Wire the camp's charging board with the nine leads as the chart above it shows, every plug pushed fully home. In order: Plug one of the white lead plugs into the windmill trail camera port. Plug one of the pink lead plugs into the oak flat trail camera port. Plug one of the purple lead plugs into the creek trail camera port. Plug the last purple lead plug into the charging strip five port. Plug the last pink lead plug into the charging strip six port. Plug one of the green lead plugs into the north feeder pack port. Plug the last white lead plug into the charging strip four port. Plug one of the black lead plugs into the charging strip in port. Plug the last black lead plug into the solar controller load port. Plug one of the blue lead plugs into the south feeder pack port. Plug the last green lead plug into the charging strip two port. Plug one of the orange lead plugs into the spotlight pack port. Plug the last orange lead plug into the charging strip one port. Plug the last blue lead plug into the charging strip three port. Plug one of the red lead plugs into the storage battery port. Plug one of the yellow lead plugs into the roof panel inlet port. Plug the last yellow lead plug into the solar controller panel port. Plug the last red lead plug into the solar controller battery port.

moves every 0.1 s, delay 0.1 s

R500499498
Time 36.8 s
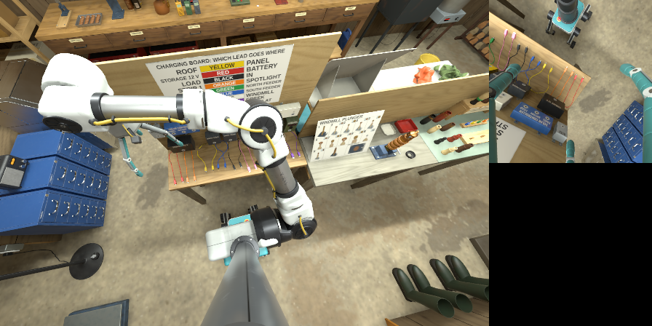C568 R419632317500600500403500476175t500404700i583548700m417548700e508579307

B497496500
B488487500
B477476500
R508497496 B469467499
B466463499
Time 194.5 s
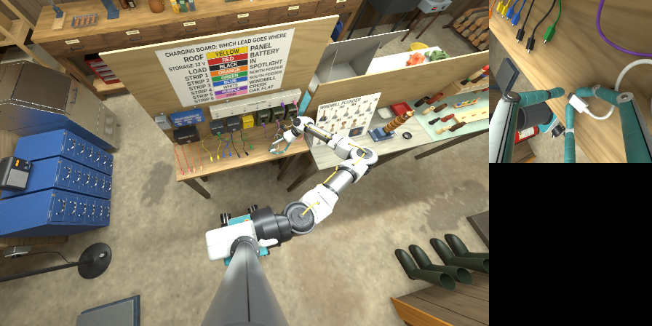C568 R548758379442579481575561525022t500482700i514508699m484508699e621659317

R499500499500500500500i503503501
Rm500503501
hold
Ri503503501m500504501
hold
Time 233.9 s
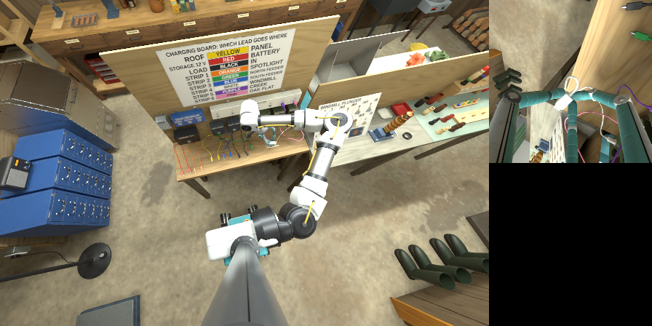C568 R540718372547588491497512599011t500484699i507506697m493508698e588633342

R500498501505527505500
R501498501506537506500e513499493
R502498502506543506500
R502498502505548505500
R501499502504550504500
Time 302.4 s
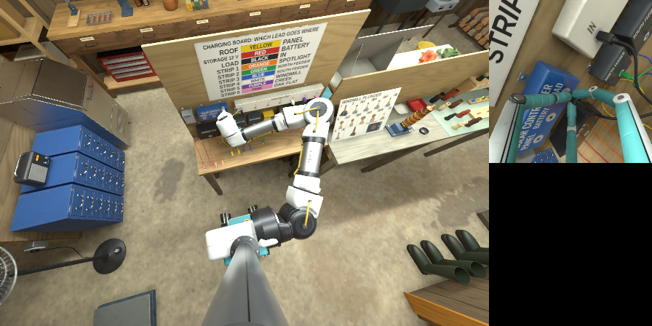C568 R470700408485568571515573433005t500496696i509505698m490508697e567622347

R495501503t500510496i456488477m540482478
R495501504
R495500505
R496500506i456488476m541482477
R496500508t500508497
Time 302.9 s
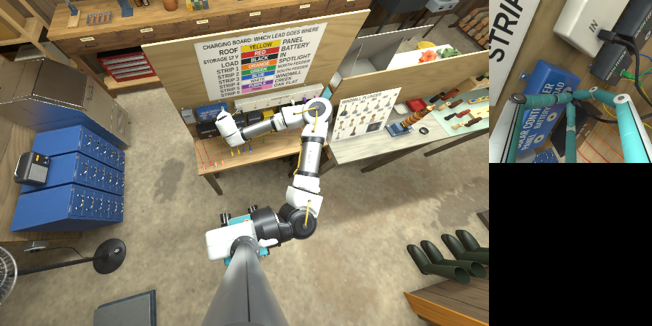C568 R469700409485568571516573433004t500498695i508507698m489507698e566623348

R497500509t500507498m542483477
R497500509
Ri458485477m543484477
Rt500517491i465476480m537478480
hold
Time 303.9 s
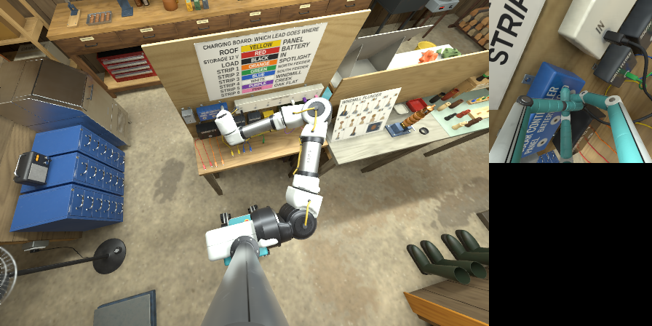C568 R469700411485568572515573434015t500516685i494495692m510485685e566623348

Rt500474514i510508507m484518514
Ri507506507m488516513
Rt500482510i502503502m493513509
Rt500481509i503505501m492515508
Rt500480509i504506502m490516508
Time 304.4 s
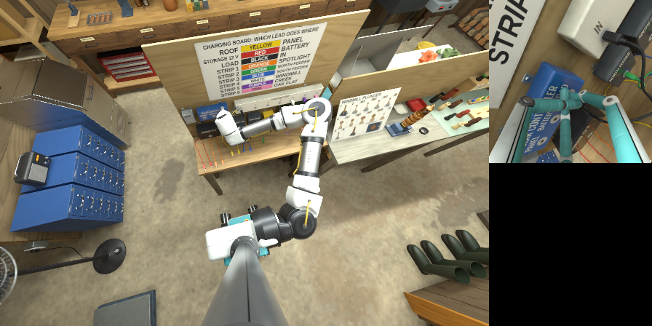C568 R469700410485568572515573434013t500514689i496494696m508485689e566623348

hold
hold
R499501502
R500500502m488512508
Rt500477510i508508503m485514509
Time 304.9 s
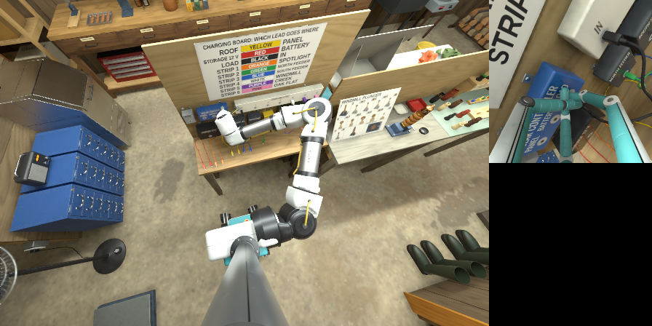C568 R469699410485568572515573434012t500515689i496495695m508485689e566623348

R500499502t500471511i515512504m478518510
Rt500467510i519515504m476524510
Ri520515505m474526511
R499499501t500467511m476525511
Rm477524511
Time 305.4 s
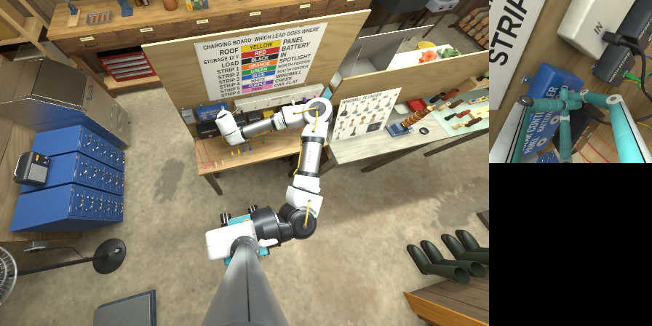C568 R470700410485568571515573433011t500514688i497495693m507485688e567622347

hold
hold
hold
Rm489520507
Rt500489503
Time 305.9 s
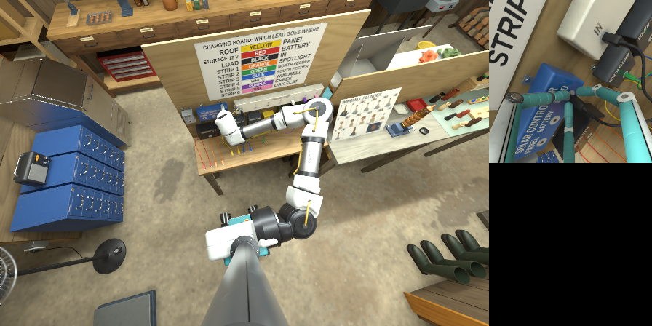C568 R470700410485568571515573433017t500491697i516509700m485507699e567622347

Rt500488503
R499498498t500486504
R500497495t500484504
Rt500483504
Rt500484504
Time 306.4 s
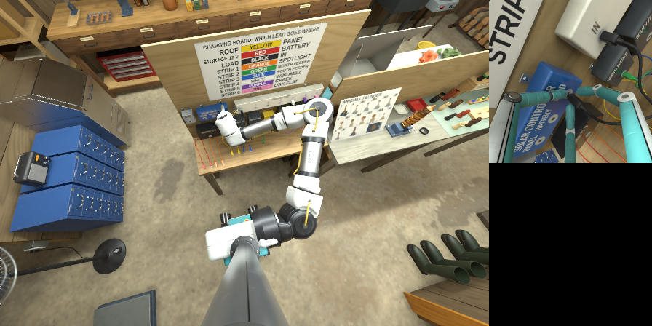C568 R470700408485569571516573433022t500486698i516509700m483509699e567622347

Rt500486503
Rt500486503
hold
Rt500486503
R499498500502500500500t500493502i499499500
R500501495509500502500t500494502i499500500m501499500
R502505488518499504500
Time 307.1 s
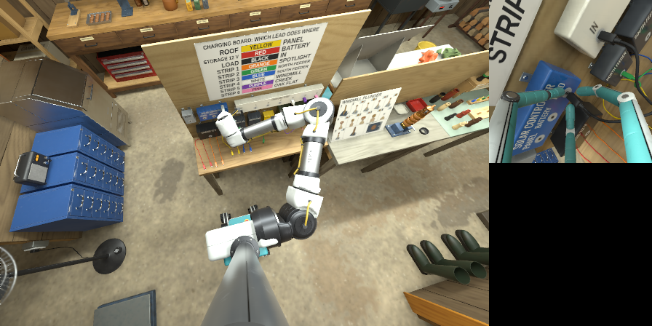C568 R470700408485567573515574435024t500482699i516509700m483509699e568623347

R503511483529499507500
R503515481537498509500t500501500i497498499m502499500e499557514
R501516481539497510500t500508499i497498500m504498500e498575514
R500514482536497510500t500508499i495497500m501501500e498581510
R500510485526498508500t500507499i496498500e499564505
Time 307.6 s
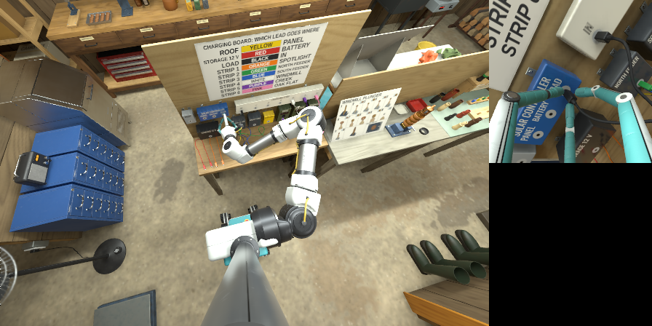C568 R472702404479532592509595469020t500482700i513507699m486507700e568638351

R500505490516499505500t500506500i495497500e502539501
Rt500506500i495497500e501518500
Rt500505500
Rt500506500i495497500
Rt500503499i497498499m502498499
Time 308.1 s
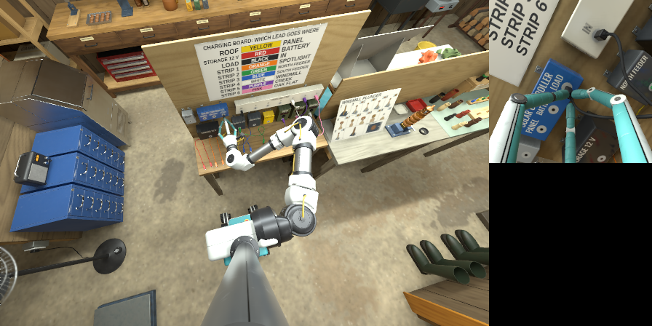C568 R471703402476514596504599487011t500491700i507504700m485509700e567654352

Rt500506497i491494496m508495497
Ri490493495m509495497
R499499499t500507497i490494495m509495497
Ri489494495m508495497
Rt500507498i488493495m509495497
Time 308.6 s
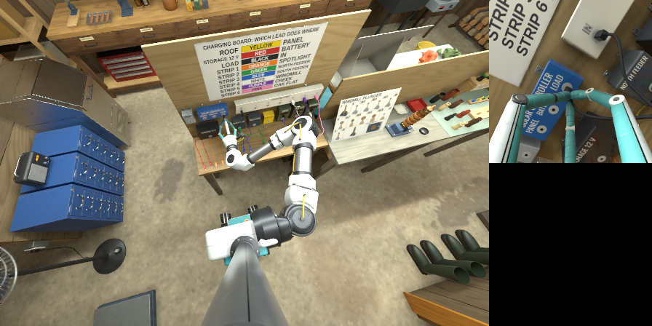C568 R471703402476514596504599487001t500496698i505502699m490505698e567654352

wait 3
R499496500
R499494502e509503498
R498493505e511508497
R497495508t500508497i486492494m510494496e511511497
R496497511t500510496i485491493m512493495e508509498
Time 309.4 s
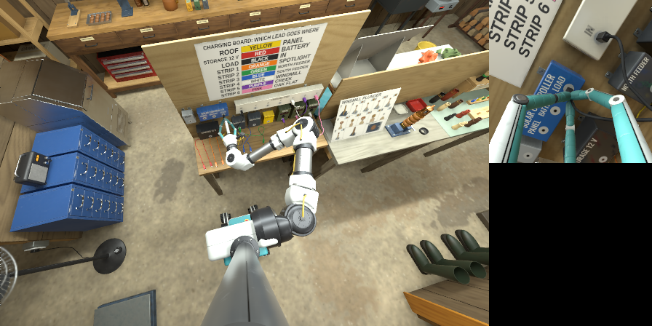C568 R471702403476514596504599487001t500496698i504502698m490505698e568657352

R495498513t500511496i484491493m514493495e508509498
hold
hold
hold
hold
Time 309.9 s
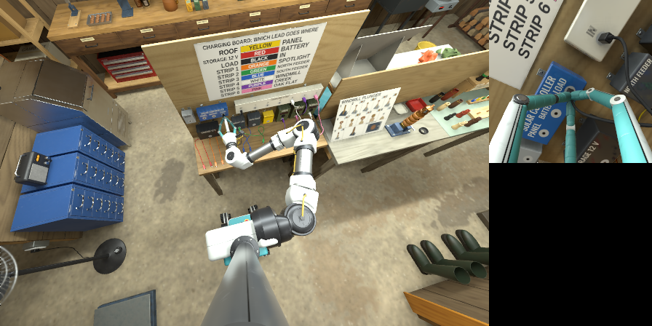C568 R470702405476514596504599486000t500497698i505503698m491506697e569659352

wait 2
R498499503
R498499499t500510496
R499499498t500504498i490494496m508495497
Rt500493500i502501499m499500500
Rt500486502i510506501m494503502
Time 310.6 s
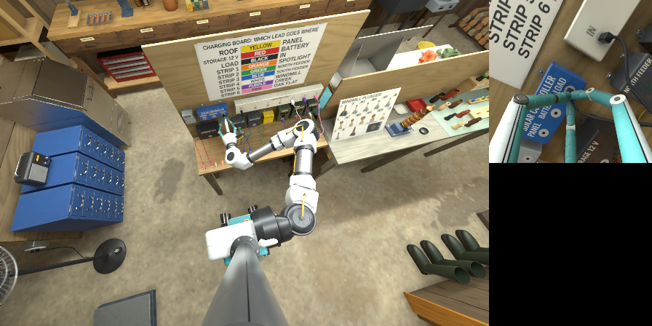C568 R471702404477514596504599487001t500496698i505503698m491506698e569659352

Rt500485502i511508501m493504502
R499498498t500491502i510507502m493504502
Rt500498500i504502501m497501501
Ri500500501
R499498498i499499500
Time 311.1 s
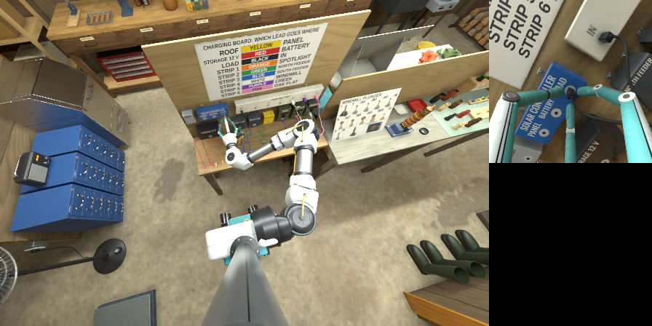C568 R471702403476514596504599487025t500482700i517510700m483509700e570659351

R500495495m501500500
R502490492499500501500t500502500i498499500m502499500
R507483491496502504500t500504499i494497498m506497498
R512478492492505508500t500501500i499499500m502499500
R521475497485510516500
R529474503479514524500i502501501
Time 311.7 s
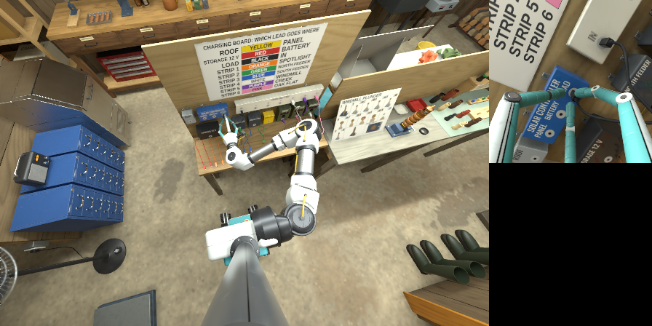C568 R474697401478518596498598481018t500484699i513507699m487507699e575657350

R537476508473520533500m499501500e536492487
R543478510469525539500
R546482508467530544500
R548486504467533546500
R546491499467537547500
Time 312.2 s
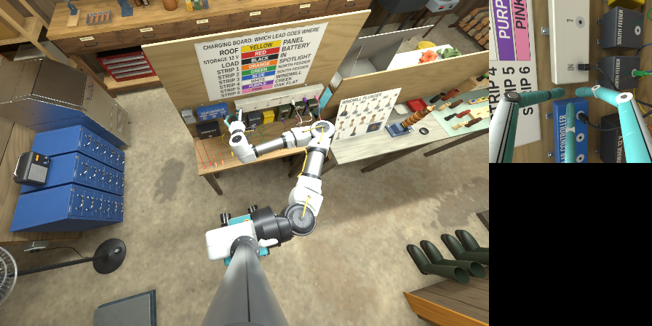C568 R491690405491547588444571456020t500483699i514508700m486508700e589655344

R544497495467540546500e534501481
R539505492466543545500e528501483
R535515490465546542500e525503484
R529526489464549538500e518507488
R524536488463551534500e512512491
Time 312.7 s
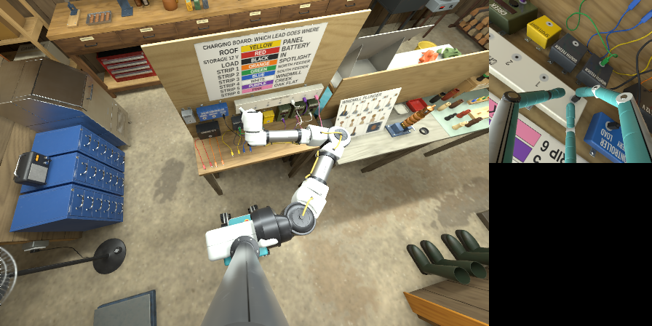C568 R507693402494576565402509481020t500483699i514508700m486509700e598656339

R518549488462554528500e503515497
R514558488461555521500
R509568488462555513500
R504574488465554506500
R499577488469551499500
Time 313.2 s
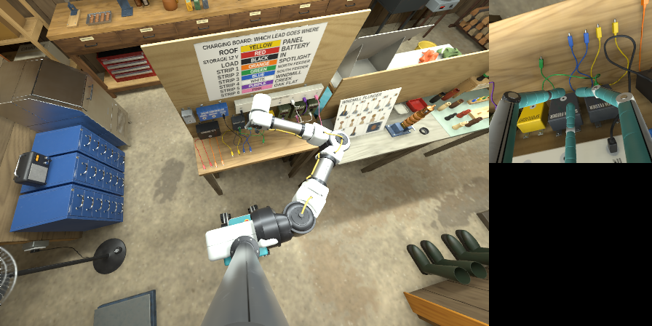C568 R514714395494597522419482556021t500483699i514508700m486509700e598662338

R496576488473546494500
R493568489478538492500e466525513
R492557491483530491500
R492541493488521492500
R494528494493514494500
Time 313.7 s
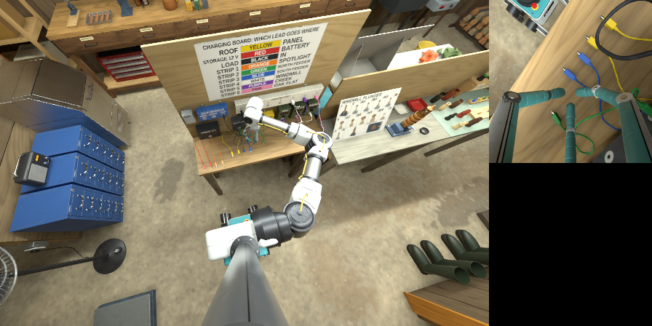C568 R514746388502599484470516594021t500483699i514508700m486509700e583674344

R496515496496508497500
R498506497
hold
hold
hold
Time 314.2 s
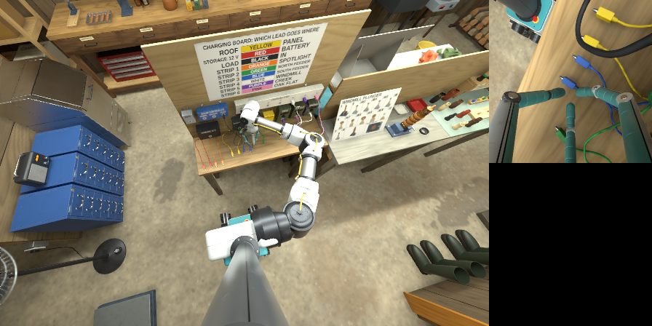C568 R513751387504598478480522595021t500483699i514508700m486509700e581676344

R495504491501502500500
R492510484501505499500
R493515484
R495516490t500502500i497499500m503498500
R498512496i497498499m503498499
R499508498t500505499i493496498m506496498
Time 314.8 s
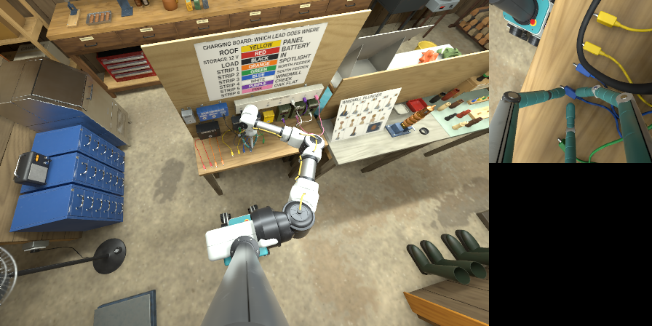C568 R511755383504598479484522596020t500484699i514508700m486508700e582678343

Rt500503500i498499500m502499500
Rt500503499i496498499m504498499
Rt500502499i495498499m505498499
Rt500502499
R502501494499502500500
R506501489497505500500
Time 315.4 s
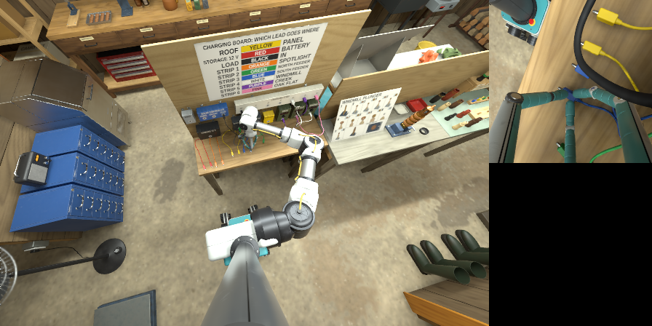C568 R511757383504598479484521596010t500489698i510505699m490505699e582679343

R513501481493509499500
R518502476490512499500
R522503472488514499500
R523503470488514499500
R521503473489512500500
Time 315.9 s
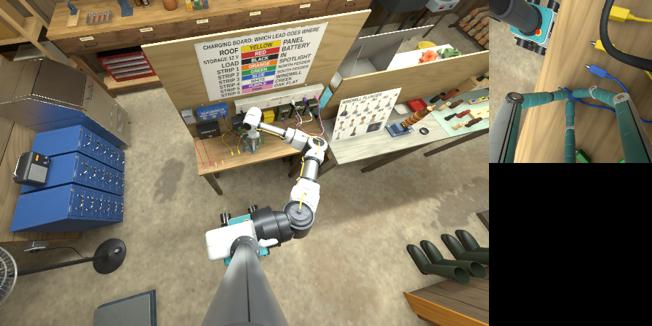C568 R515757377501596470495530595010t500489698i511504699m490505699e586680341

R514502481
R507502489496504500500
Rm504499499
hold
hold
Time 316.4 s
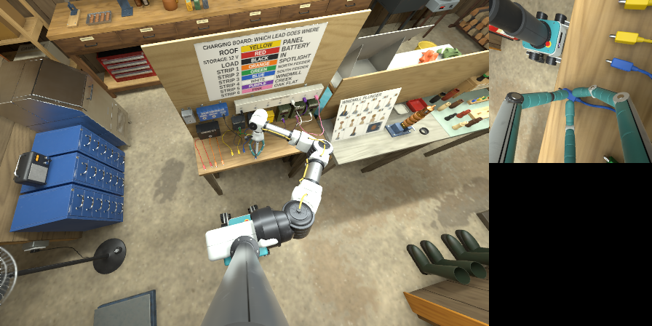C568 R520758370497592462505538592010t500489698i511503699m490505699e592681338

R499499499500500500500
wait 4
R502501496499501500500
R505502493498503499500
Rt500498500i497501499m502500499
Rt500496501i501504500m499503500
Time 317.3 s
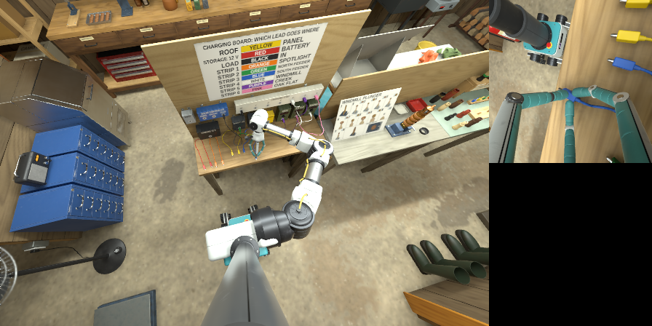C568 R521758369497592461507539592010t500489698i511503699m489504699e592681338

R501501496499500500500t500494502i503505501m496504501
Rt500495502i503505501m496504501
Rt500495501i502504501
Ri501501500
R499499499
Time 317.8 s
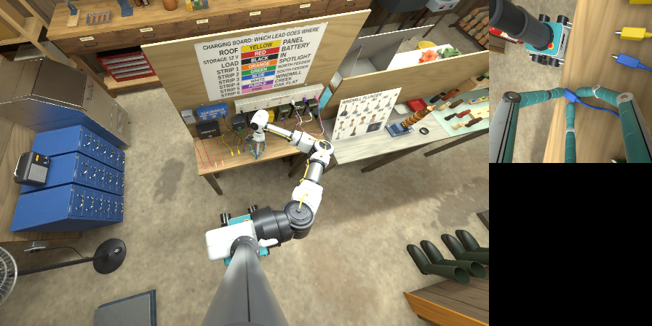C568 R521758368497591460507540591022t500482700i515509700m485509699e593681337

R499499500498500500500
R499499503489500501500t500501500
R499500506480500501500
R499499506481500501500
R498499503488500501500t500501500
